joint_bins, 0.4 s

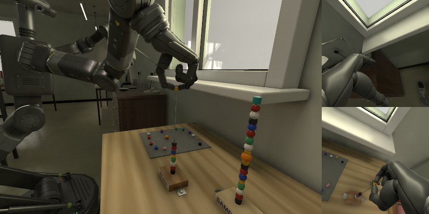R joints 74 51 62 70 -17 -111 -49, 271 -769 264, 8 12 -99, 81 -59 -1, 1, tips 18 34 106, 19 56 108, 6 45 66, -10 41 59, -22 41 54. L joints 116 3 -80 82 73 -96 77, 497 -86 362, 0 0 -100, -100 0 0, 96, tips 15 12 123, 21 -106 124, 4 -106 125, -13 -107 122, -28 -104 102. Torso joints 243. Camera -2 -1010 315, 65 72 -25, 74 -67 2

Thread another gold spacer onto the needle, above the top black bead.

126 127 131 129 128 129 127 0 128 128 128 128 128 128 128 128 128 128 128 128 128 128 128 128 128 128 128 128 128 128 255 128 128 128 128 128 128 128 128 128 128 128 128 128 128 128 128
